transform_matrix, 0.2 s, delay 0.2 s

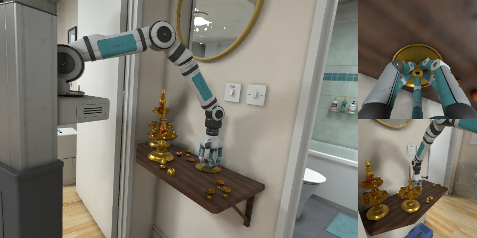R 532 -387 20, 0 0 -100, 70 72 0, 21, tips 0 -19 147, 19 -6 147, 11 15 147, -11 15 147, -18 -6 147. Base. Camera -397 -694 384, 87 46 -16, 48 -87 9
matrix: -0.717 0.697 -0.002 0.532 0.697 0.717 0.002 -0.387 0.002 0.000 -1.000 0.020; gripper: 0.021; thumb: 0.000 -0.019 0.147; index: 0.019 -0.006 0.147; middle: 0.011 0.015 0.147; ring: -0.011 0.015 0.147; little: -0.018 -0.006 0.147
base: 0.000 0.000 0.000

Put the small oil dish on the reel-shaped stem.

matrix: -0.717 0.697 -0.001 0.532 0.697 0.717 0.002 -0.386 0.002 0.000 -1.000 0.020; gripper: 0.003; thumb: 0.000 -0.002 0.138; index: -0.003 0.001 0.134; middle: -0.002 -0.002 0.134; ring: 0.002 -0.003 0.134; little: 0.002 0.001 0.134
